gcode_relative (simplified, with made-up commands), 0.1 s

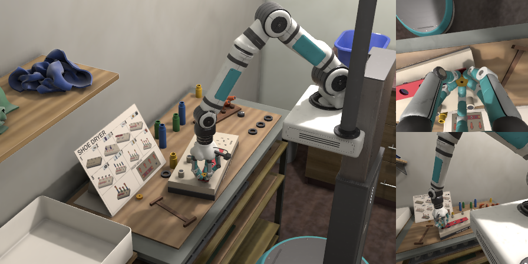R 407 350 100, 0 0 -100, 87 49 0, 19, tips 0 -17 146, 17 -7 146, 11 13 147, -10 15 146, -17 -4 146. Base. Camera -364 1903 1370, 39 -75 -53, -89 -46 0

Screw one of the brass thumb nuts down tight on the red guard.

G91 G1 X0.0 Y0.2 Z0.8 A0.0 B0.0 C-11.2 S4.5
